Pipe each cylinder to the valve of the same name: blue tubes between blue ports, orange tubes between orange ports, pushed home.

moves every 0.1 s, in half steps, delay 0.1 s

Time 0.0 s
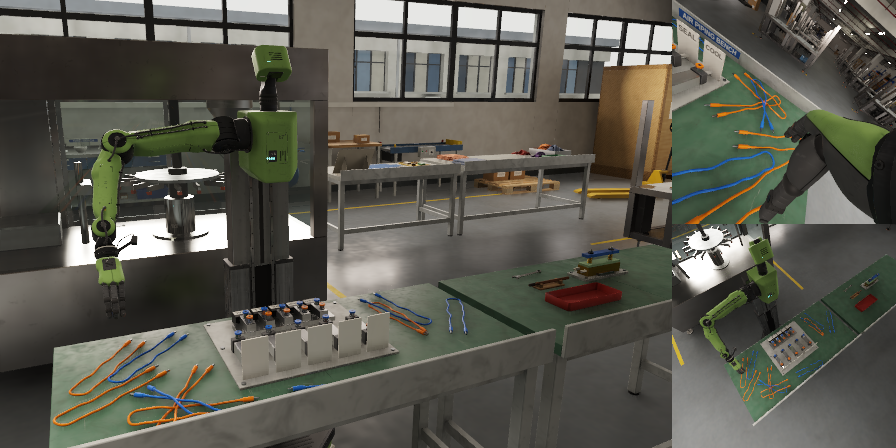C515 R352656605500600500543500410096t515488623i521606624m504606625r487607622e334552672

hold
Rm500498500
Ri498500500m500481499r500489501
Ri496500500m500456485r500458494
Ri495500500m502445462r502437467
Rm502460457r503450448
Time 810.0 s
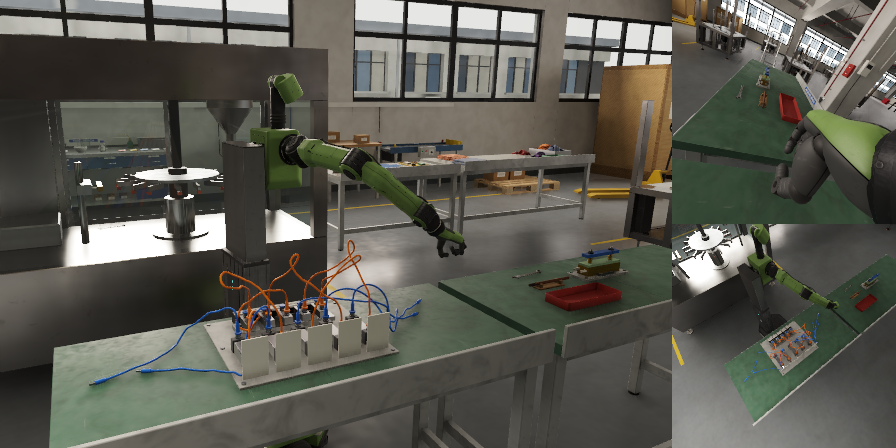C515 R610651713511597521598486512009t518530607i518564608m506544574r490540566e523567706

hold
hold
hold
hold
R487504494500494504500
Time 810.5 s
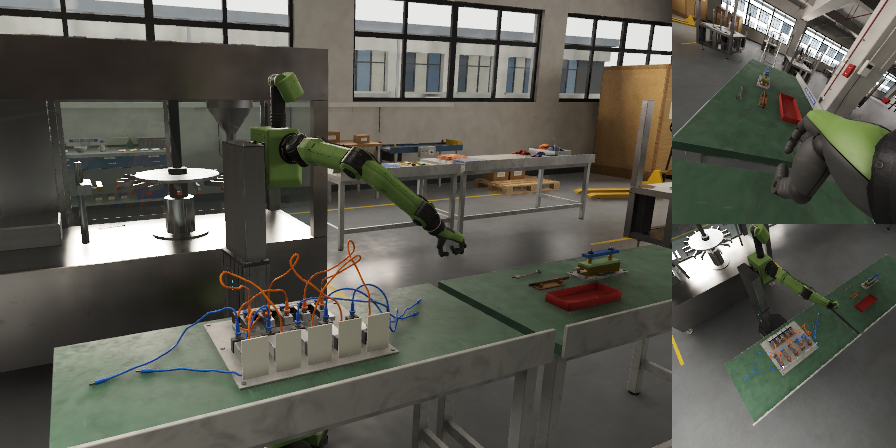C515 R611651713511597521598486512009t518530607i518564608m506544574r490540566e523567706

R471510487502486510500
R454516480504480515500
R438518472505476518500
R425520467506474520500
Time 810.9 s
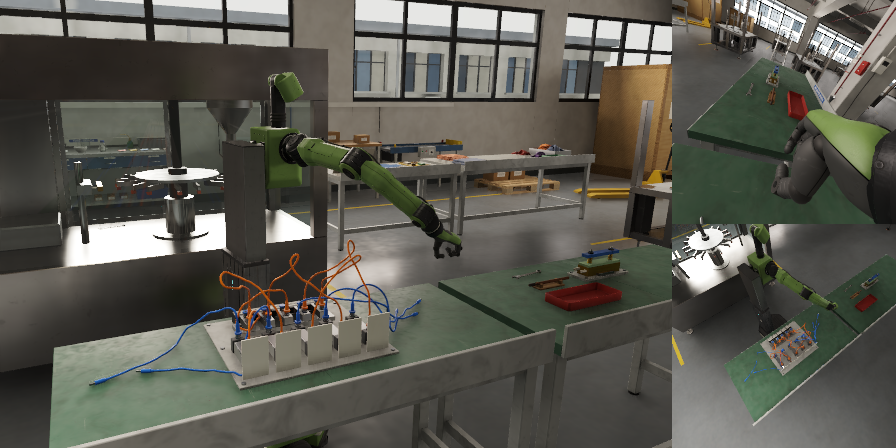C515 R605653711503597523597492521009t518530607i518564608m506544574r490540566e522567706

R417522465507478523500
R416532467506486520500
R416544467503494517500
R426558469501506513500
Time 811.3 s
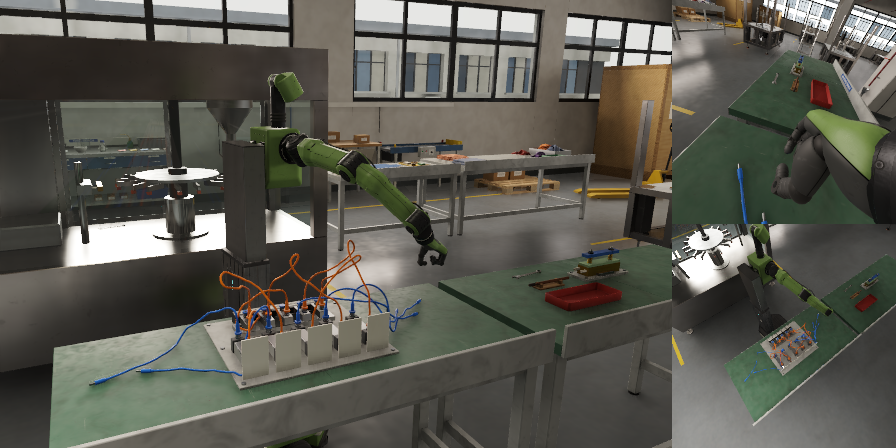C515 R584660703483595527593506536009t518530607i518564608m506544574r490540566e518572703

R436570476496520509500
R446578483491528505500
R453576488488532503500
R459570488487532501500
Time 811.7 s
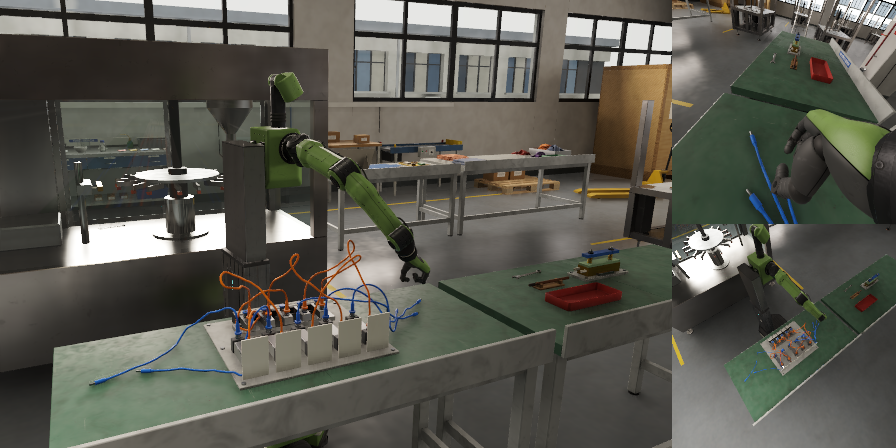C515 R570676698482595527597513521009t518530607i518564608m506544574r490540566e510577699

R465562491487532499500
R468552492487530499500
R473540492489526500500
R478528495492520499500
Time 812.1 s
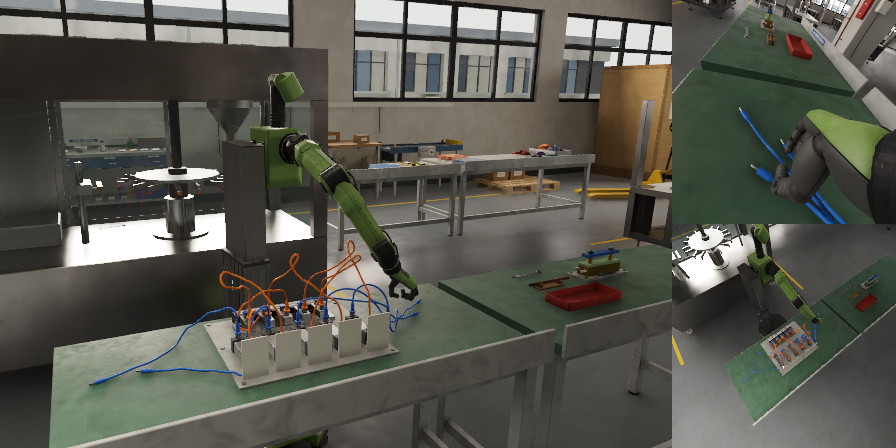C515 R563689696488597521599514496009t518530607i518564608m506544574r490540566e502582697

R486520496494512499500
R494510499
R497502501500502500500
hold
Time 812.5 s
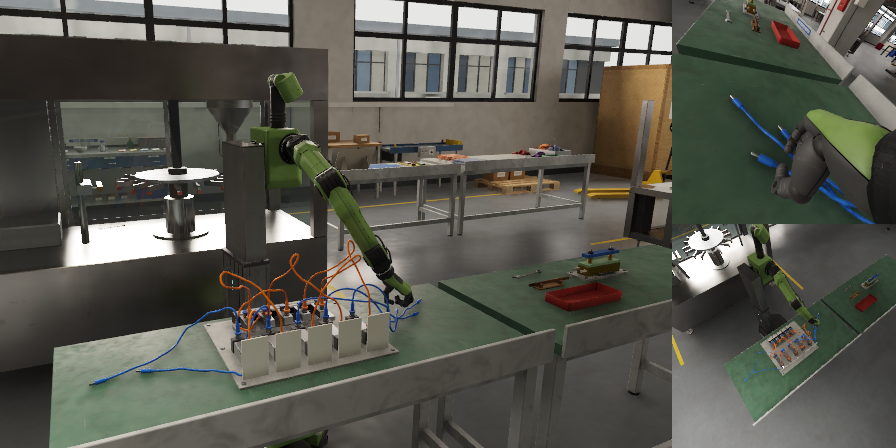C515 R560693695490598519598513488009t518530607i518564608m506544574r490540566e501583696

hold
R503514532492504494500
R505526562486508487500
R504526561493504486500
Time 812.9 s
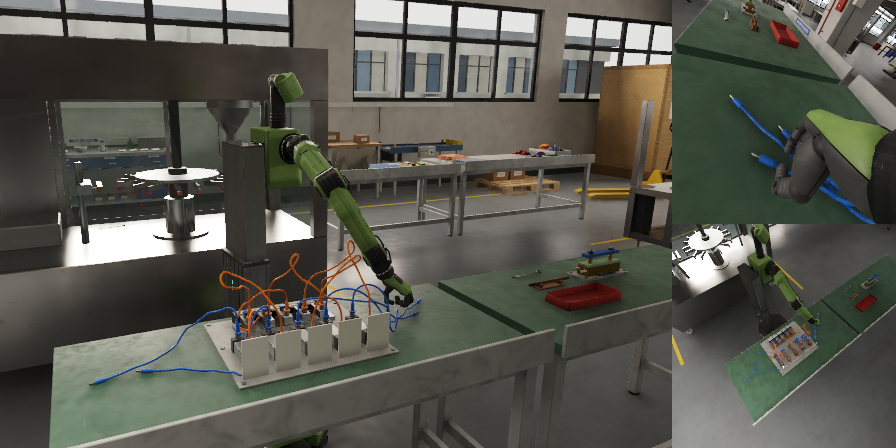C515 R561695699493599516598509485009t518530607i518564608m506544574r490540566e498586696

R502524545501500487500
R502522525502498490500
R501518507501498494500
R500512500502500496500
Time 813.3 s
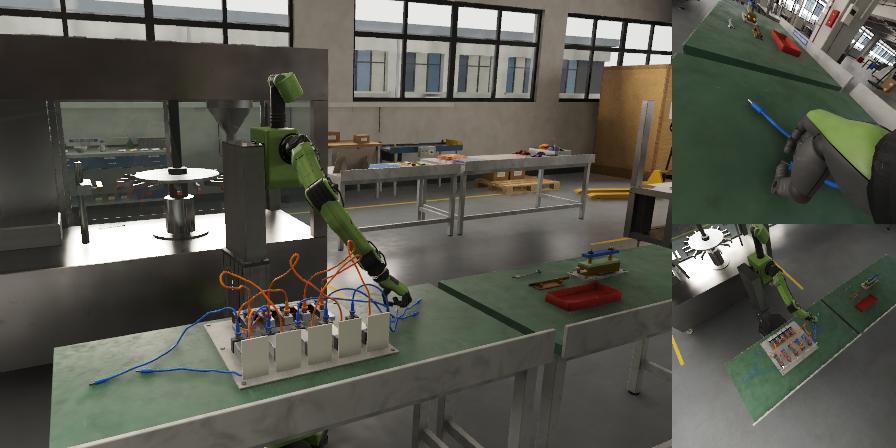C515 R562699707500599515599502484009t518530607i518564608m506544574r490540566e492594697

R500506500
R499502493
R497502483
R496500479
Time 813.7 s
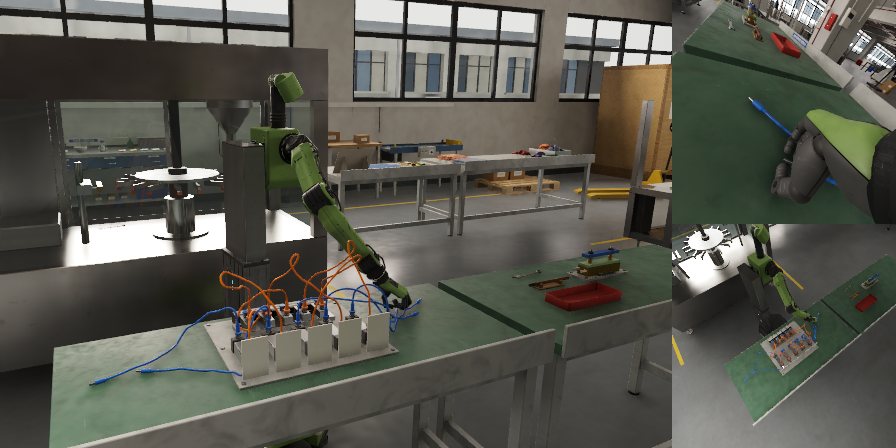C515 R561701706502599515599500484009t518530607i518564608m506544574r490540566e491597698

R498500479
R498500479
R496500480
R496498480
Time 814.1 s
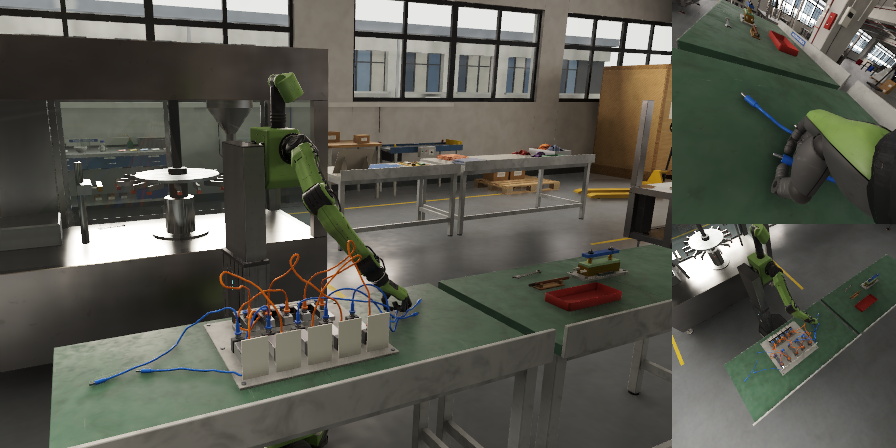C515 R561702701502599515599501484009t518530607i518564608m506544574r490540566e491597698

R497498481
R499500488
R499502497
hold
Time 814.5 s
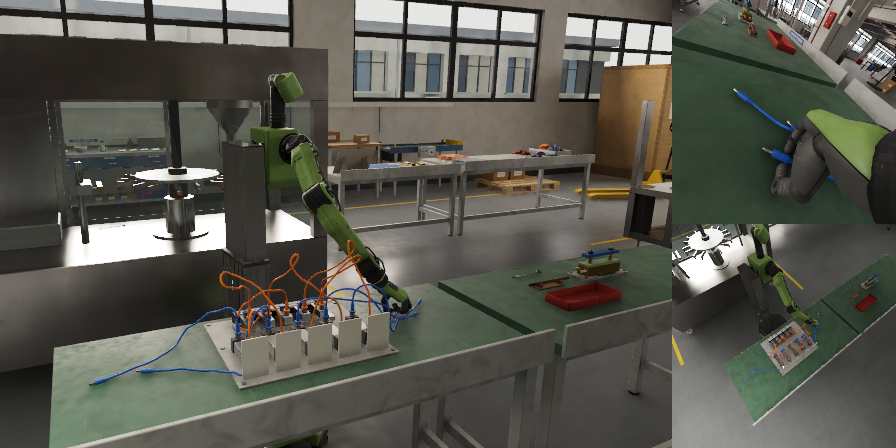C515 R560702698502599515599501485009t518530607i518564608m506544574r490540566e490597698

hold
hold
hold
R498500499
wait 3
R502500501t500505500i501495500
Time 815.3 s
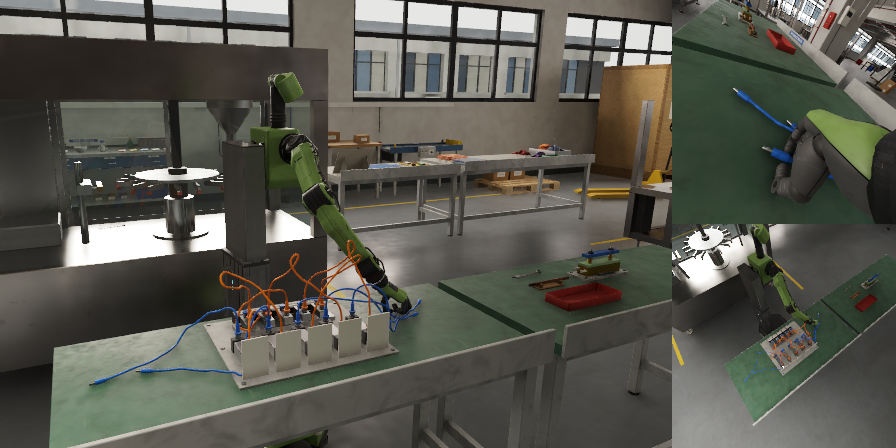C515 R560702698502599515599501484009t518530607i518564608m506544574r490540566e490597698

R504500500499500497500
Ri501495500
Ri501495500
Ri500495500
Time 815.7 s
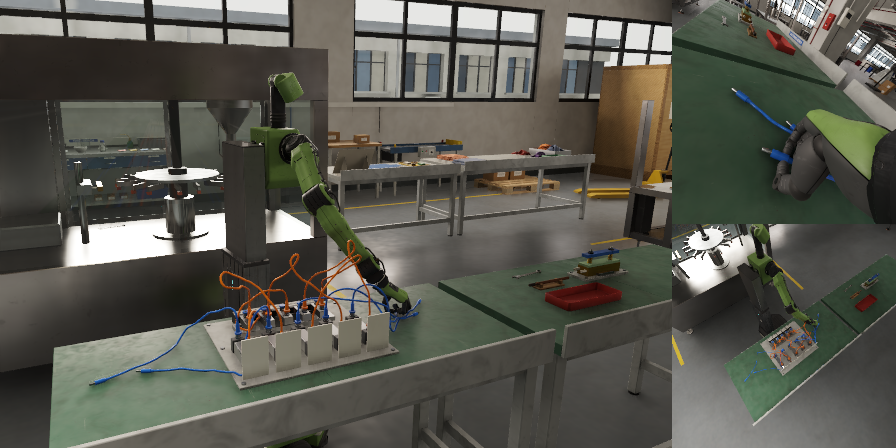C515 R561702698502599515599500484002t518534607i519559608m506544574r490540566e490598698

Rt501508495i502489494m500500499r500500499
Rt502521486i504480485m500500497r500500497
Rt504529478i506474477
Rt504527480i505475479m500500497r500500497
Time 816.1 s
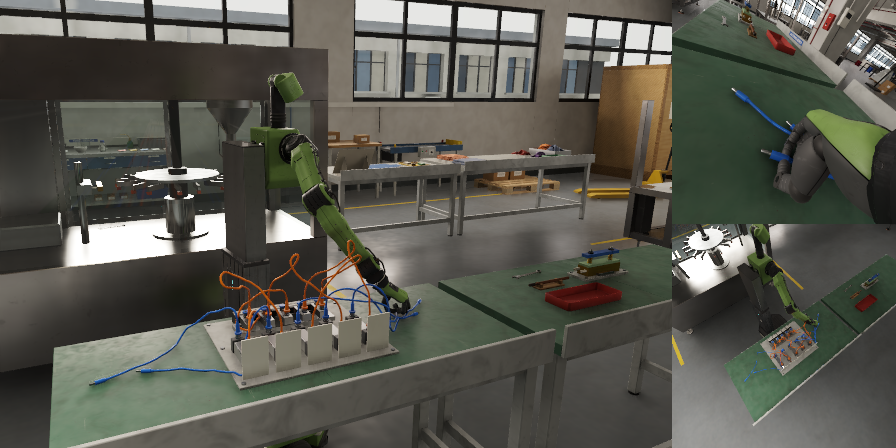C515 R561702698502599515599500484000t517536605i519556607m506544572r490540564e490598698

Rm500500497r500500497
R500496500500500500500m500500497
R500484500500500504500t505527480i506474479m500500497r500500497
R501470498500498509500
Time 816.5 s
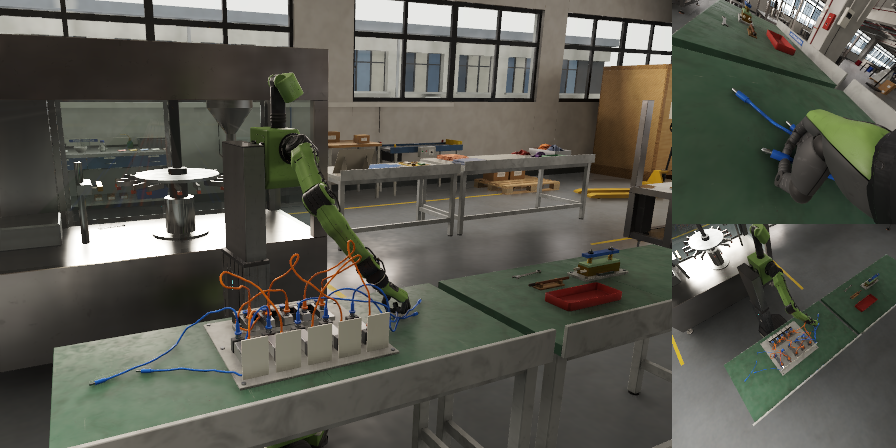C515 R561701698501599515599501485000t517537605i519556607m506544568r490540560e491596698

R506460501496498514500m500500497r500501497
R514458504490498513500
R521468512479496508500t505527479i507473478m500500497r500501498
R524476515471498502500
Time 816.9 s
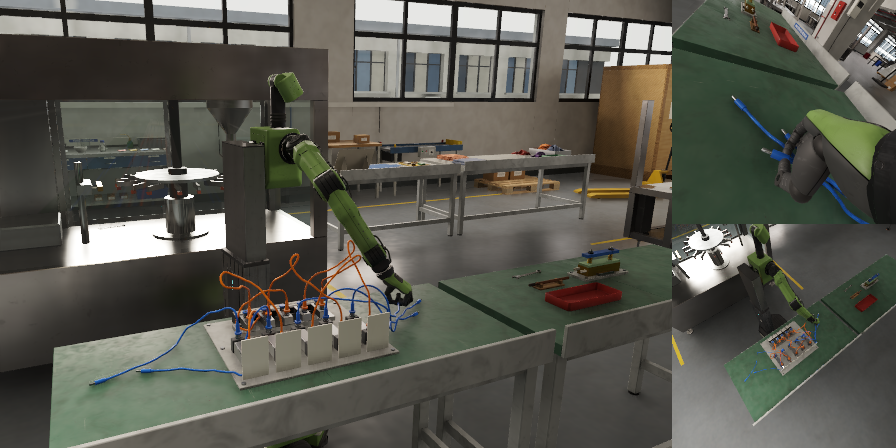C515 R563693698493599509599508486000t517537605i519556607m506544565r490541558e499585696

R519480515469500497500
R512480512470500493500m500501499r500501499
R506478511470502493500
R500476511470502493500
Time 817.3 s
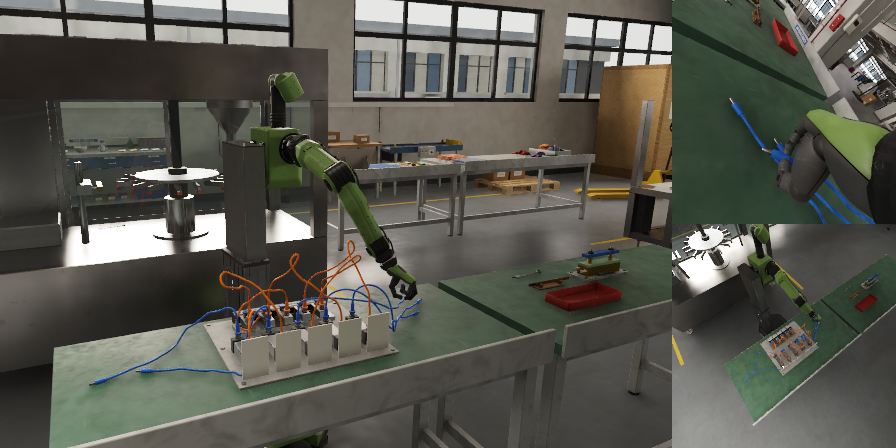C515 R567688700496599483599501484000t517537605i519556607m506545563r490543556e508577698

R494476513470502493500
R489474510469504495500e515492507
R483470510471502496500e518488508
R476468509470502498500e511492505
